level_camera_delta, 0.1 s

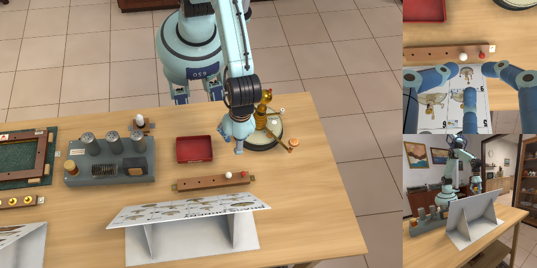R 103 918 536, 1 100 1, 90 -1 -43, 33, tips 0 -24 146, 21 12 146, -21 12 146. Base. Camera 1128, 0 85 52, 100 0 0

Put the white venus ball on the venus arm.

R492542473500491501501t500500500i500500500m500500500
